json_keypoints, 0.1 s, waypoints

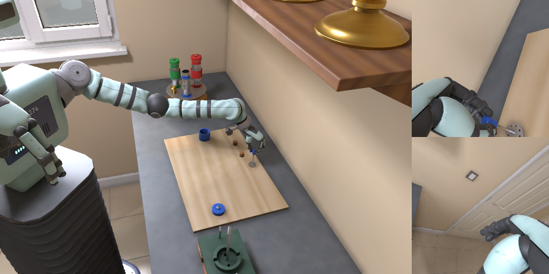R 497 -262 632, 0 0 -100, 100 0 0, 81, tips 13 -10 103, 18 89 104, 3 90 105. L 615 512 92, 0 0 -100, -98 -18 0, 8, tips 13 -28 105, 20 -48 106, 5 -49 106. Base. Camera 841 -446 920, -33 71 -62, 91 42 0
{"right": {"points": [496.3, -261.3, 752.0, 446.3, -261.5, 631.9, 546.9, -261.6, 632.0], "thumb": [12.6, -10.3, 103.3], "index": [17.8, 89.0, 104.3], "middle": [3.4, 89.6, 105.3]}, "left": {"points": [614.9, 511.9, 211.9, 601.3, 509.6, 91.9, 629.0, 514.8, 91.9], "thumb": [12.6, -28.1, 104.9], "index": [20.2, -48.5, 106.1], "middle": [5.3, -49.3, 105.5]}, "base": [0.0, 0.0, 0.000]}

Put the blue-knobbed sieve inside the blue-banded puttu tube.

{"right": {"points": [496.8, -261.1, 751.9, 446.3, -261.0, 632.0, 546.9, -261.1, 631.8]}, "left": {"points": [615.0, 511.8, 212.8, 605.4, 510.3, 92.7, 625.0, 514.0, 92.8], "thumb": [12.7, -29.9, 104.2], "index": [20.0, -45.1, 105.7], "middle": [5.2, -45.7, 105.4]}, "base": [0.7, -0.6, -0.001]}
